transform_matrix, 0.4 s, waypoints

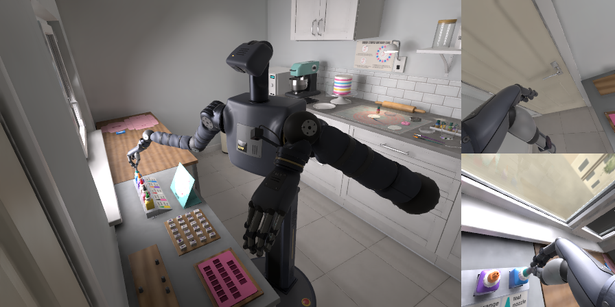R 210 -827 148, 5 -7 -100, 62 -78 8, 0, tips 16 44 123, 24 52 125, 7 51 125, -10 41 61, -21 40 55. L 464 329 473, 0 0 -100, -100 0 0, 96, tips 15 12 123, 21 -106 124, 4 -106 125, -13 -107 122, -28 -104 102. Base. Camera 808 578 860, -64 -63 -44, -67 74 -7
right matrix: 0.785 0.618 0.050 0.210 0.620 -0.782 -0.068 -0.827 -0.003 0.084 -0.996 0.148; gripper: 0.000; thumb: 0.016 0.044 0.123; index: 0.024 0.052 0.125; middle: 0.007 0.051 0.125; ring: -0.010 0.041 0.061; little: -0.021 0.040 0.055
left matrix: 0.001 -1.000 0.001 0.464 -1.000 -0.001 -0.004 0.329 0.004 -0.001 -1.000 0.473; gripper: 0.096; thumb: 0.015 0.012 0.123; index: 0.021 -0.106 0.124; middle: 0.004 -0.106 0.125; ring: -0.013 -0.107 0.122; little: -0.028 -0.104 0.102
base: 0.000 0.000 0.000

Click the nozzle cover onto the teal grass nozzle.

right matrix: 0.785 0.618 0.043 0.210 0.620 -0.783 -0.052 -0.828 0.002 0.067 -0.998 0.152; thumb: 0.016 0.049 0.121; index: 0.023 0.049 0.123; middle: 0.006 0.045 0.123; little: -0.020 0.039 0.056
left matrix: 0.000 -1.000 0.000 0.466 -1.000 0.000 0.000 0.324 0.000 0.000 -1.000 0.474
base: 0.000 0.000 0.001
